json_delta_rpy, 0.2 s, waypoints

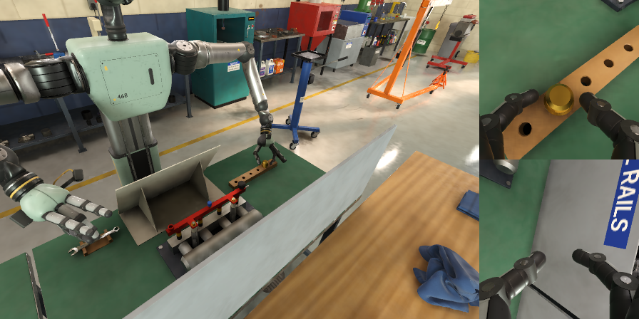R 578 -312 353, 63 39 -67, 61 29 74, 29, tips 0 -24 145, 23 102 130, 0 23 147, -23 102 130. L 379 497 49, 56 -49 -67, -66 -75 0, 45, tips 0 32 145, 23 -99 132, 0 -30 147, -23 -103 129. Base. Camera 1022 -284 833, -58 54 -61, 65 76 5

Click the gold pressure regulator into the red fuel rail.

{"right": {"position": {"x": -0.1, "y": 0.0, "z": 0.0}, "thumb": {"thumb_x": 0.0, "thumb_y": 0.1, "thumb_z": 0.0}, "index": {"index_x": 0.0, "index_y": 0.0, "index_z": 0.1}, "middle": {"middle_x": 0.0, "middle_y": -0.6, "middle_z": 0.0}, "ring": {"ring_x": 0.0, "ring_y": 0.3, "ring_z": -0.2}}, "left": {"position": {"x": 0.5, "y": -0.1, "z": 0.5}, "grip": 0.21, "thumb": {"thumb_x": 0.0, "thumb_y": -10.0, "thumb_z": 0.0}, "index": {"index_x": 0.0, "index_y": -3.4, "index_z": -2.6}, "middle": {"middle_x": 0.0, "middle_y": 10.0, "middle_z": 0.0}, "ring": {"ring_x": 0.0, "ring_y": 0.0, "ring_z": -0.1}}}
